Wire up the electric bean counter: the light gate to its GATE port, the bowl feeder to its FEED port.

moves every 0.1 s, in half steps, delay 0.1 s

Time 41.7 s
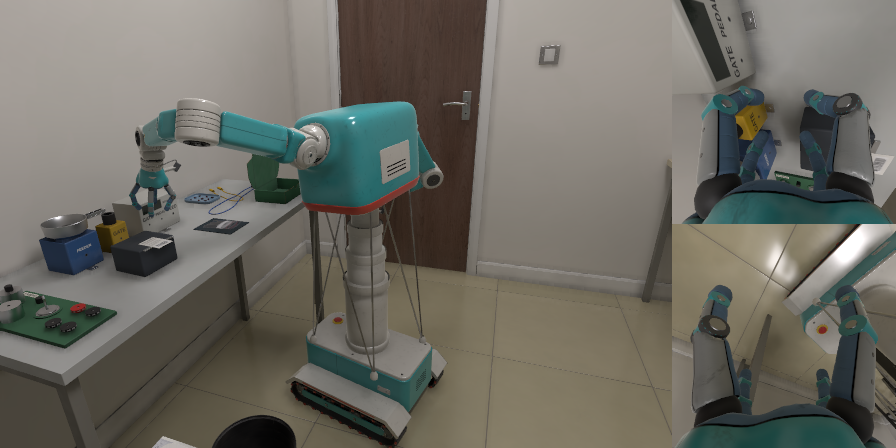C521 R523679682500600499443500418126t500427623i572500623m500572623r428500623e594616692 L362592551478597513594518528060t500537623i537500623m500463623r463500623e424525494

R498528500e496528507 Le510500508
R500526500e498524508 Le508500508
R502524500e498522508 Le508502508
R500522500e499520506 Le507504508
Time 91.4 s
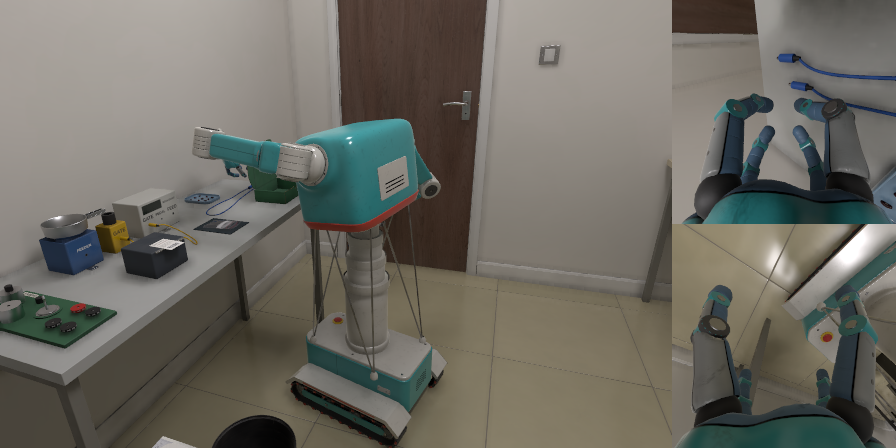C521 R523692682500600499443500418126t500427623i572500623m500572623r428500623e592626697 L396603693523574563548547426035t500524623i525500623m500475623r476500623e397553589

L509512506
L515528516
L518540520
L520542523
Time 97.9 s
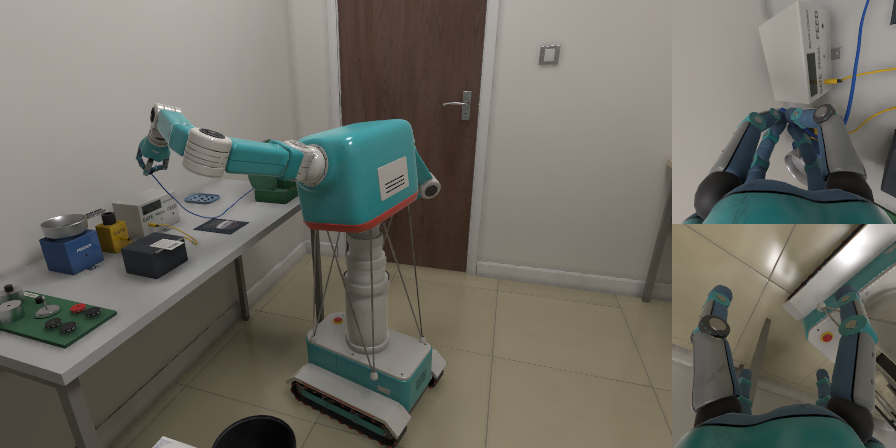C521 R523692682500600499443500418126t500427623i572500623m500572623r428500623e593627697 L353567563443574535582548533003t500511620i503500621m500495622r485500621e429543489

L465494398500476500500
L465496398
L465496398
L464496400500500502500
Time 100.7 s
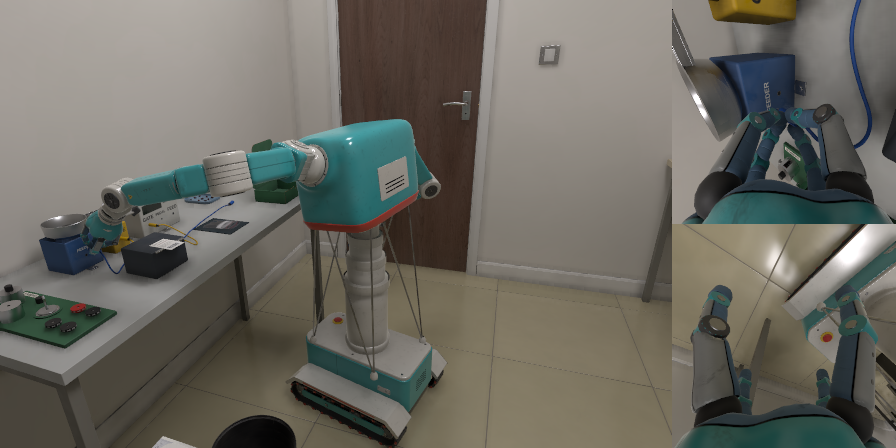C521 R523692682500600499443500418126t500427623i572500623m500572623r428500623e593627697 L336606513436571528574550545003t500511620i503500621m500495622r485500621e438551482

L493516505
L495506503
hold
L500498500
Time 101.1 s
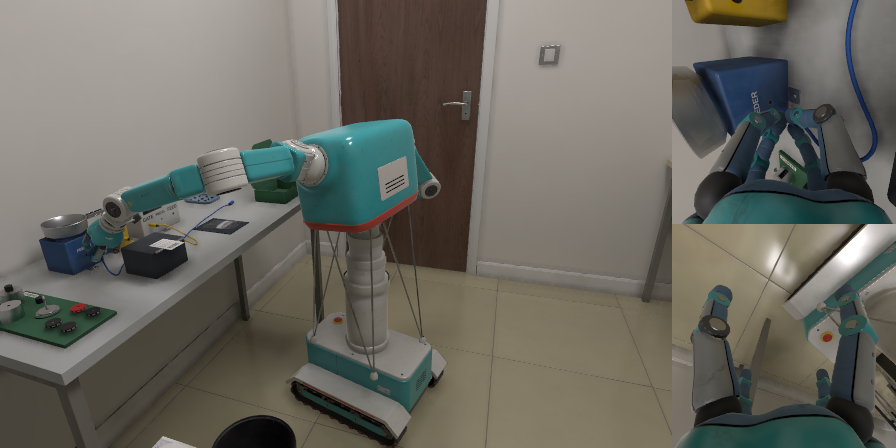C521 R523692682500600499443500418126t500427623i572500623m500572623r428500623e593627697 L334611514436571528574550545003t500511620i503500621m500495622r485500621e436551484

hold
L500498500500500502500
L497500505501500504500
L494504511503500507500e490488506
L492502510e488486508
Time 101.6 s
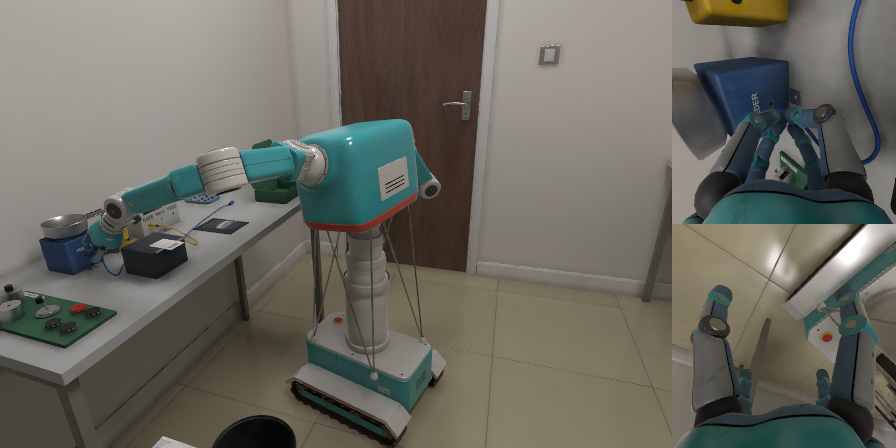C521 R523692682500600499443500418126t500427623i572500623m500572623r428500623e593627697 L334611515434570528573551545003t500511620i503500621m500495622r485500621e435550484

L492498507e488490508
L491498502e488492508
L491498502e488492508
L491496504e488492508
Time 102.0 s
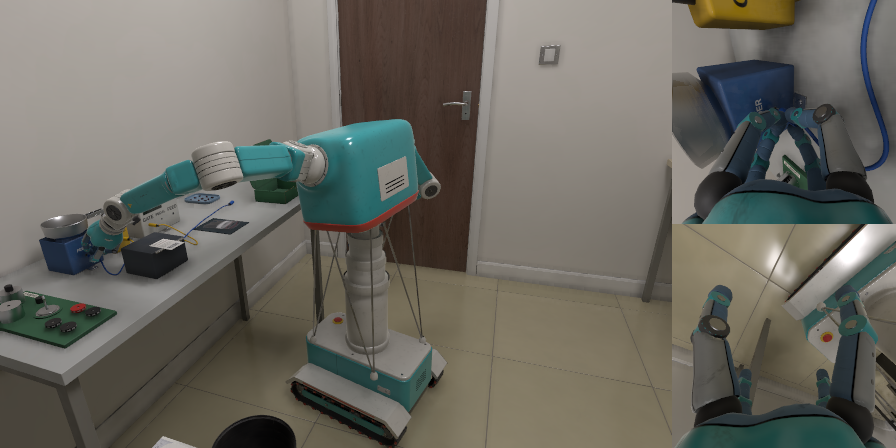C521 R523692682500600499443500418126t500427623i572500623m500572623r428500623e593627697 L332612516433569528572552546003t500511620i503500621m500495622r485500621e433548485

L491498504e488494508
L493498503t500478483i467500464m500536462r536500469e490494506
L493498503
L495498503t500475479i464500457m500538455r539500463
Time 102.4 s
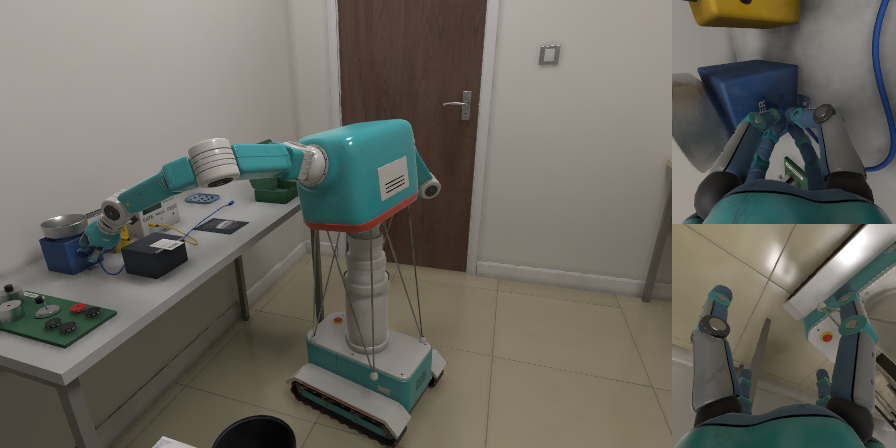C521 R523692682500600499443500418126t500427623i572500623m500572623r428500623e593626697 L330612517433569528573552546003t500511620i503500621m500495622r485500621e430546487

Lt500473475i463500451m500540449r541500457
Lt500472473i462500447m500541445r542500454
Li462500448m500541446
Lt500472474
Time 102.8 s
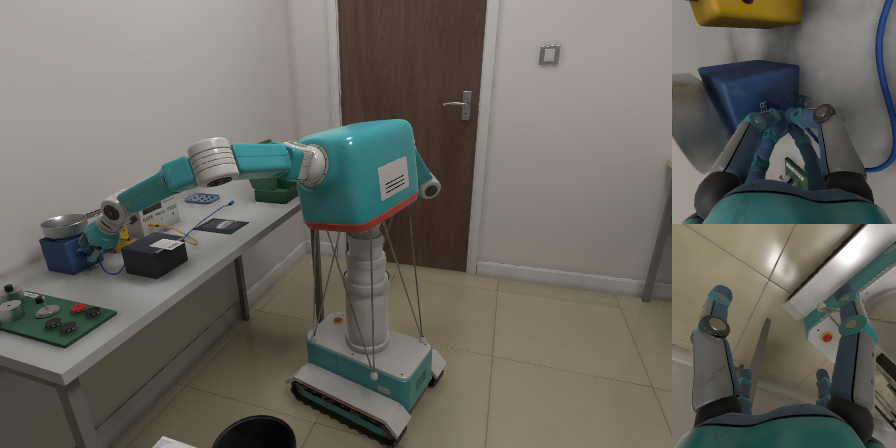C521 R523692682500600499443500418126t500427623i572500623m500572623r428500623e593626697 L330611517433569528572552546002t500510620i503500621m500495622r485500621e430546487

L496498501
L493498505
L489498506
L487498505
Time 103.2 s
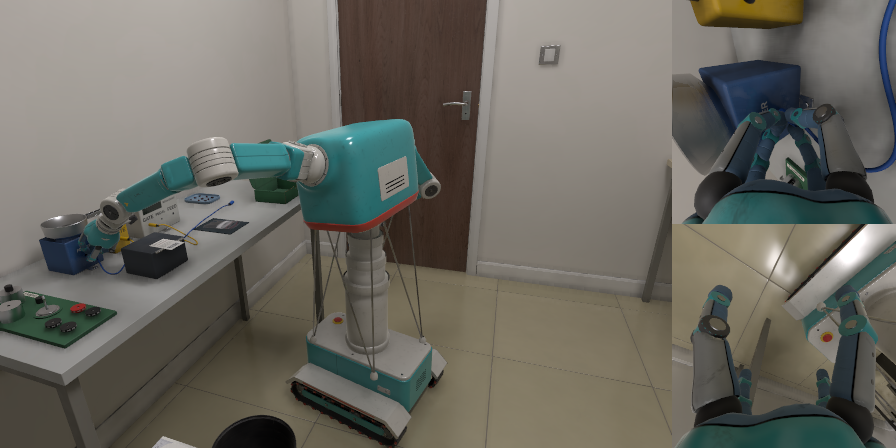C521 R523692681500600499443500418126t500427623i572500623m500572623r428500623e593627697 L329611517433569528573552546002t500510620i502500621m500495622r485500621e430546487

L486500507
L486498507
L484498507
hold
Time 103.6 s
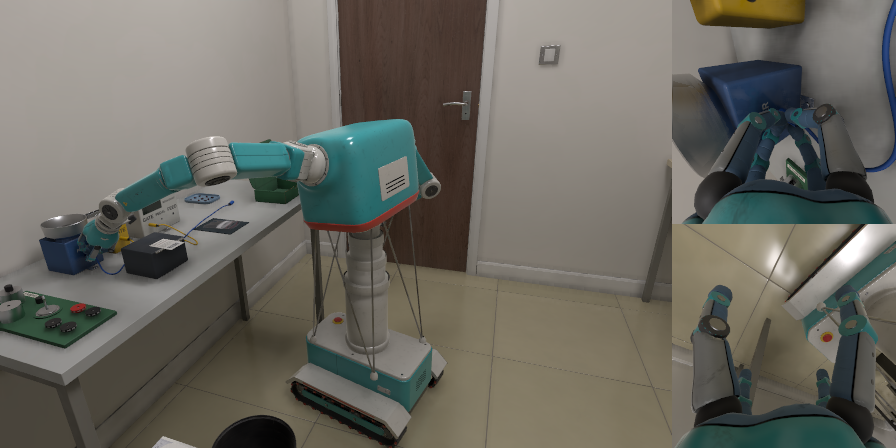C521 R523692681500600499443499418126t500427623i572500623m500572623r428500623e593626697 L329611517434569528573551546002t500510620i502500621m500495622r485500621e428546488

L486498507
L493498505
L497498503
L500498502
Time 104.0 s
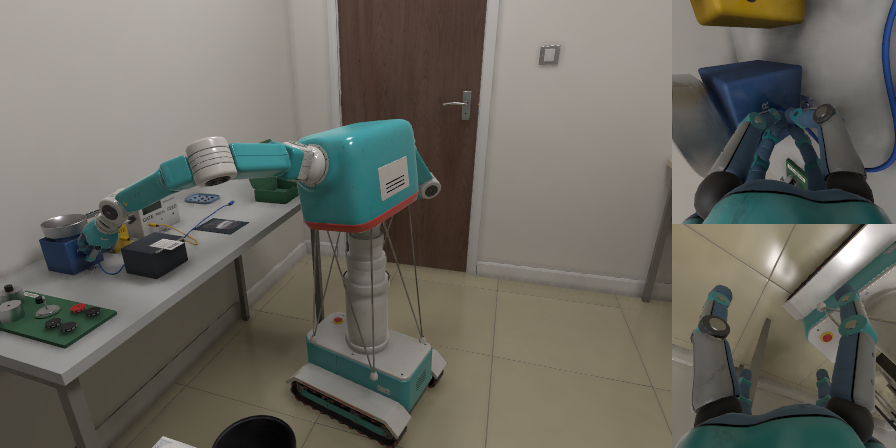C521 R523692681500600499443500418126t500427623i572500623m500572623r428500623e593627697 L329611517433569528573551546002t500510620i502500621m500495622r485500622e429546488

L502498500
hold
Lt500475478i464500456m500539454r539500461
Lt500479484i468500466m500535464r535500470
Lt500480485i469500468m500534466r534500472
Lt500482487i471500471m500532470r532500475
Lt500492495i487500487m500517486r520500488
Lt500507502i510500500m500493499r500500499
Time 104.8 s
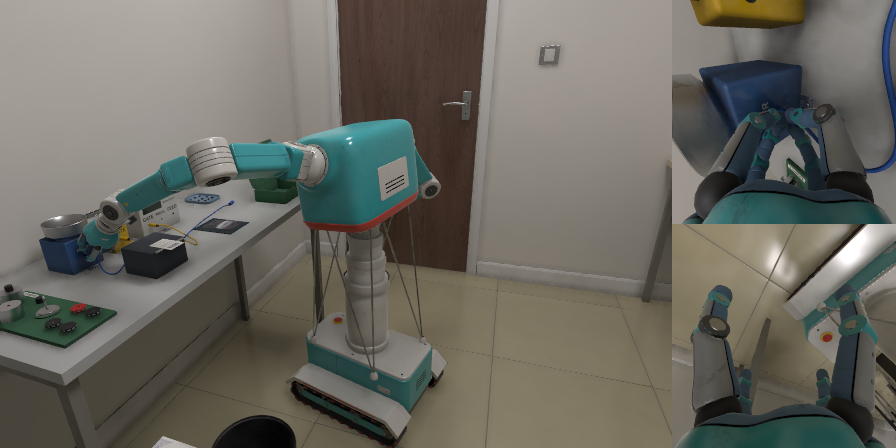C521 R523692682500600499443500418126t500427623i572500623m500572623r428500623e593626697 L329611517433569528572552546003t500510620i503500621m500494622r485500622e429546488

Lt500514503i521500502m500482501r491500501
Lt500515504r490500502
Lt500513503i515500503r490500502
L500498500t500504501m500493501r495500501
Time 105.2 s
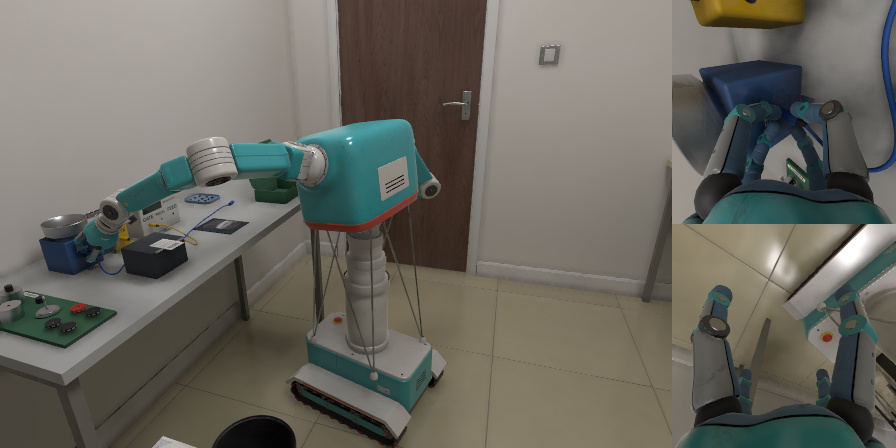C521 R523692682500600499443500418126t500427623i572500623m500572623r428500623e593626697 L329612517433569528573552546025t500522622i517500622m500483622r479500622e429546488

Lt500499500i504500501m500493502r499500500
Li504500501m500493502r501500500
Li504500501m500492502
L498496500i504500501m500492502
L498494500i504500501m500491502
L500486500i504500501
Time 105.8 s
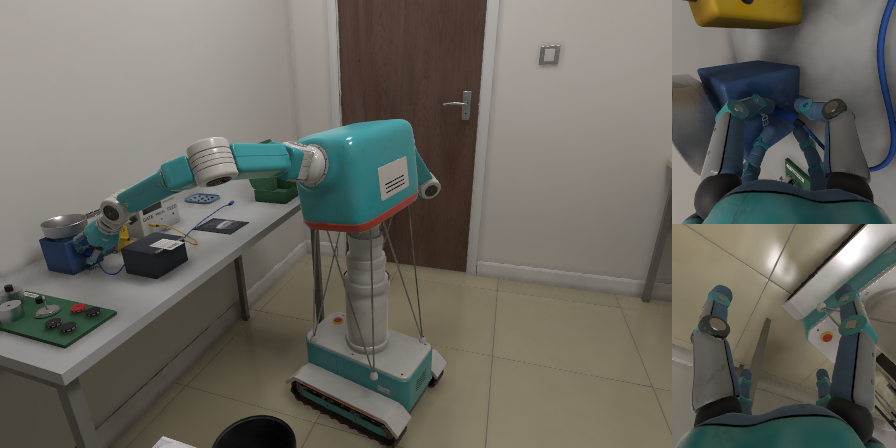C521 R523692682500600499443500418126t500427623i572500623m500572623r428500623e593627697 L330612517433569528573551546033t500524624i524500623m500478622r475500623e430546487

L504472499m500491503e511492496
L509458498
L513446497i499500500
L520444511
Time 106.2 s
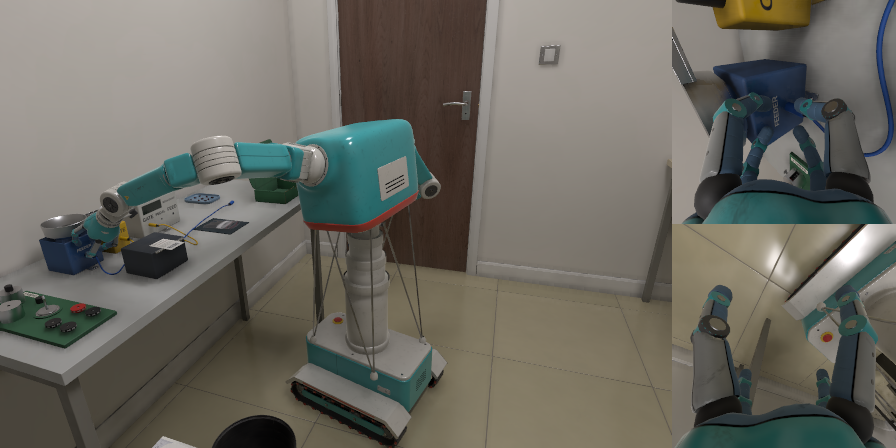C521 R523692682500600499443500418126t500427623i572500623m500572623r428500623e593627697 L331605517433569528572552546040t500524624i526500624m500471624r475500623e432545486

L534456542500504500500i498500500m500504499
L542470571500510500500m500505499
L545482584500516498500m500506499
L544490589498524498500m500503499
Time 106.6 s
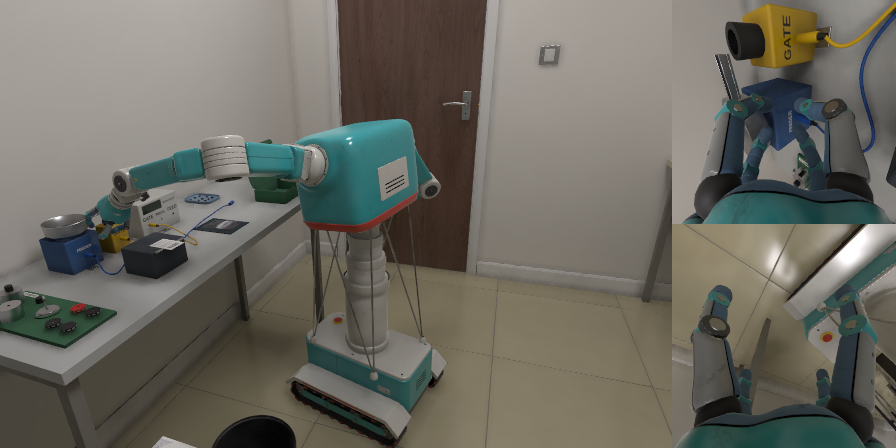C521 R523692682500600499443500418126t500427623i572500623m500572623r428500623e592627697 L338597527435569532575552542038t500524624i525500623m500473624r475500623e438544484

L544494591498528498500m500502499e494506501
L544496591500530498500
L544496591500532500500
L544498591498534500500
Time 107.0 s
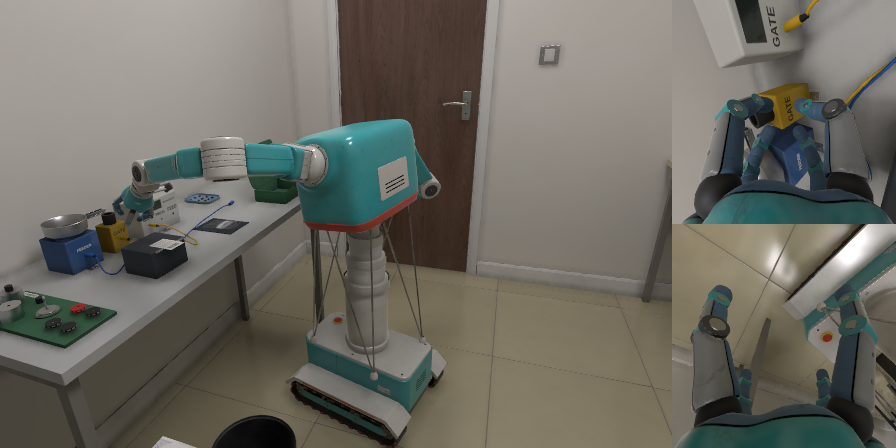C521 R523692682500600499443500418126t500427623i572500623m500572623r428500623e592627697 L348596548444570544582551525035t500524624i524500623m500476623r475500623e437544484

L542500591498536498500
L542500591498538498500
L544500591498538498500
L544500591498538498500
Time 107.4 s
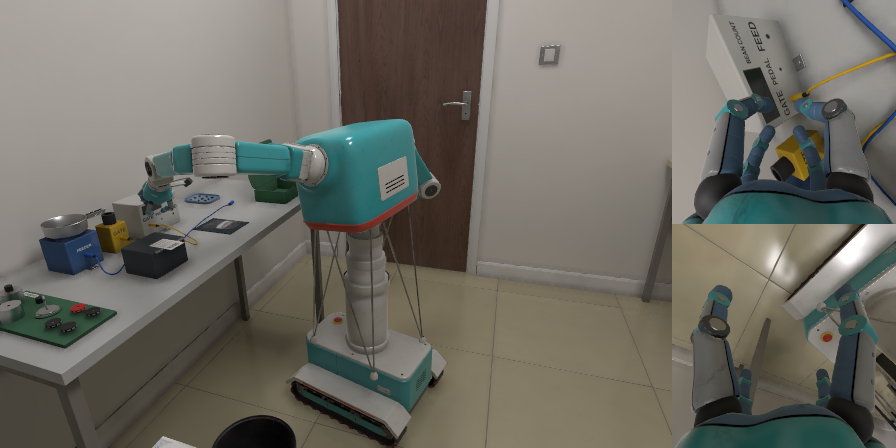C521 R523692682500600499443500418126t500427623i572500623m500572623r428500623e593627697 L358597568458571557587550500035t500524624i524500623m500476623r475500623e431543487

L542502591500538500500
L542502591500538500500
L544502591498538500500
L544504591498538500500
